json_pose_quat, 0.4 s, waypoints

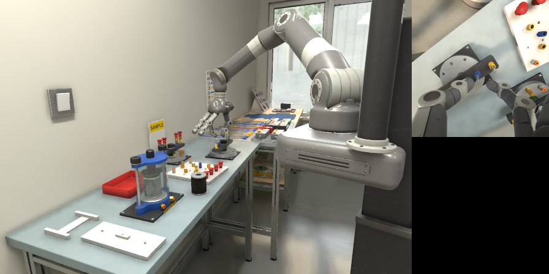R 664 -201 985, 2 4 -100, 27 96 5, 23, tips 0 -24 176, 30 124 157, 0 22 178, -30 125 157. Base. Camera -173 772 1257, 67 -71 -22, -73 -69 -3
{"arm": {"position": [0.664, -0.201, 0.985], "rotation": [0.007, 0.139, 0.990, 0.022], "gripper": 0.023, "thumb": [0.000, -0.024, 0.176], "index": [0.030, 0.124, 0.157], "middle": [0.000, 0.022, 0.178], "ring": [-0.030, 0.125, 0.157]}, "base": [0.000, 0.000, 0.000]}

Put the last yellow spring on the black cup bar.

{"arm": {"position": [0.620, -0.056, 0.987], "rotation": [0.002, 0.139, 0.990, 0.017], "thumb": [0.000, -0.023, 0.176], "index": [0.030, 0.124, 0.158], "ring": [-0.030, 0.124, 0.157]}}
